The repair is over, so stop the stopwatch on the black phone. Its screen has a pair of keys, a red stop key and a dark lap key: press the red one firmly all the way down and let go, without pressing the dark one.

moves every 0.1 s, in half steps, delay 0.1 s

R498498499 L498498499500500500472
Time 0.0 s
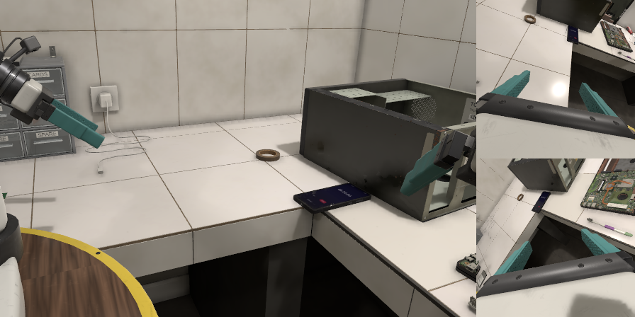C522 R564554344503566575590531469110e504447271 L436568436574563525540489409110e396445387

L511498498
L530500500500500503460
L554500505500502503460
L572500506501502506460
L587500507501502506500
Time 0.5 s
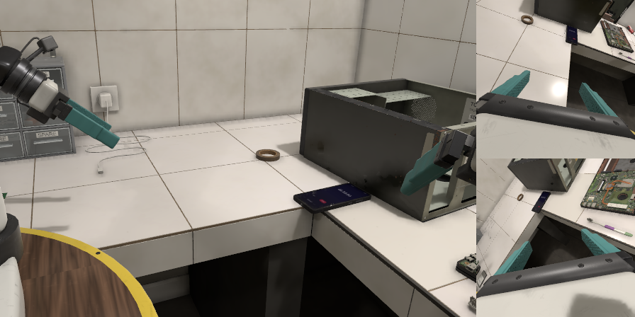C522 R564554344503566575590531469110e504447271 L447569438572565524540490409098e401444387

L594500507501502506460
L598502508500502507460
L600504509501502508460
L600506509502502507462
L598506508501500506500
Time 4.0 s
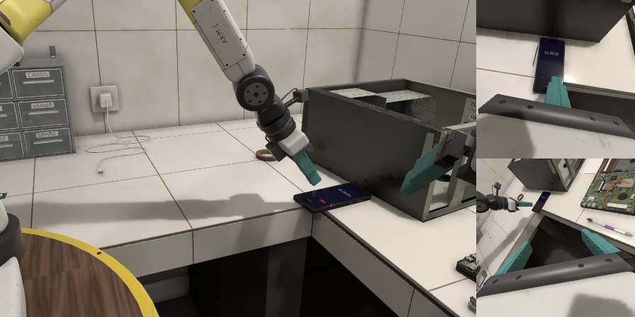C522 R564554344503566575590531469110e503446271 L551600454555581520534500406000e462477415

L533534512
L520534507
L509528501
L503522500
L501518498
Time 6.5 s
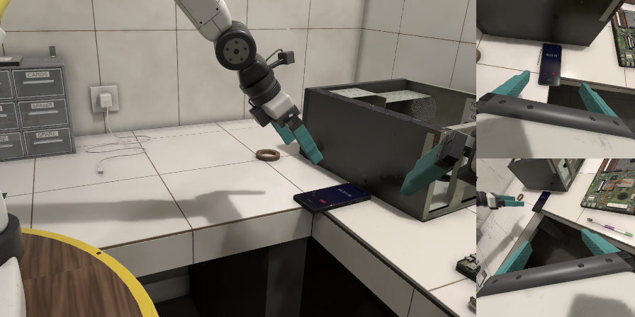C522 R564554344503566575590531469110e504447271 L539579450556581520534500406109e443462411

hold
hold
hold
hold
hold
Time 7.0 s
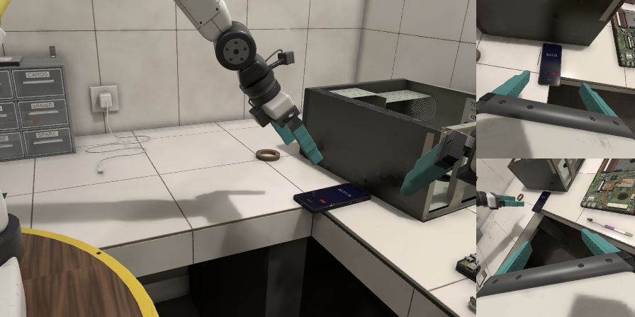C522 R564554344503566575590531469110e504447271 L539579450556581520534500406109e443462411

hold
hold
hold
hold
hold
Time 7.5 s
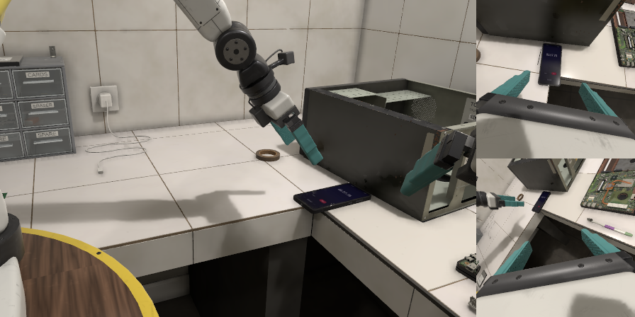C522 R564554344503566575590531469110e504447271 L539579450556581520534500406109e443462411

done
